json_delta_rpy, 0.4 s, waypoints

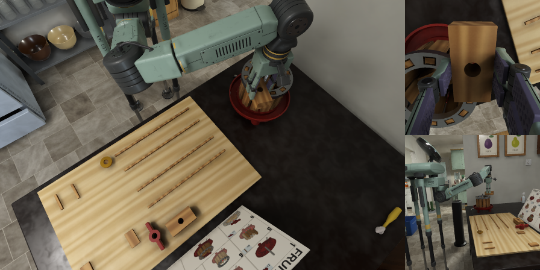R 665 239 1002, 0 -1 -100, -23 -97 1, 45. Base. Camera 938 -102 1551, -36 19 -91, 46 89 0

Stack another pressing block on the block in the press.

{"arm": {"position": {"x": -72.7, "y": 99.7, "z": 13.5}, "rotation": {"roll": 0.2, "pitch": 0.2, "yaw": 23.4}, "grip": 0.30}, "base": {"forward": -0.1, "left": 0.1, "turn_left": 0.0}}
